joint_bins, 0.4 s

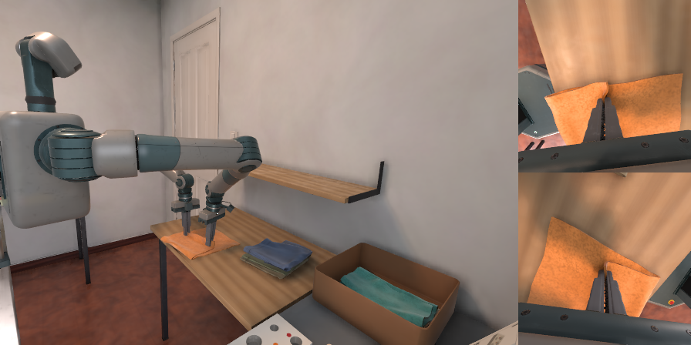R joints 92 23 -124 98 91 -51 -28, 579 -91 28, -2 12 -99, -98 -19 0, 3. L joints 85 24 -115 97 84 -60 -25, 576 82 22, -2 -8 -100, 98 -17 0, 3. Torso joints 682. Base. Camera -103 -936 564, 75 63 -19, 65 -76 4

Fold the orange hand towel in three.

135 134 135 137 153 113 137 7 135 128 135 129 158 109 118 7 128 128 128 128
